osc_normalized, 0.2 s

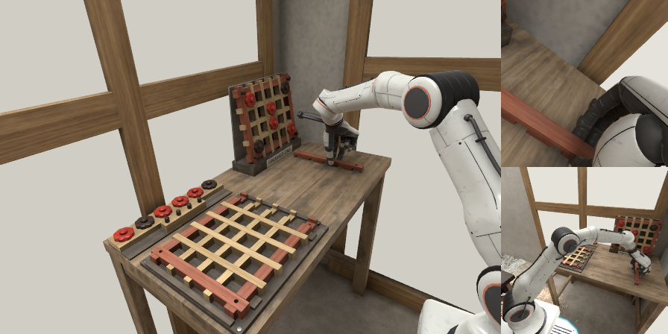R 554 -575 25, 0 0 -100, -10 -99 0, 20, tips 21 45 176, 34 86 178, 8 86 177, -14 58 83, -30 58 75. Base. Camera 250 480 524, 50 -75 -44, -84 -53 -6

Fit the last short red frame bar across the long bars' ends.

[0.000, 0.001, 0.090, 0.000, 0.000, 0.000, 0.93, 0.000, 0.000, 0.000, 0.000, 0.000, 0.000, 0.000, 0.000, 0.000, 0.000, 0.002, -0.007, 0.000, 0.000, 0.000, 0.000, 0.000, 0.000]
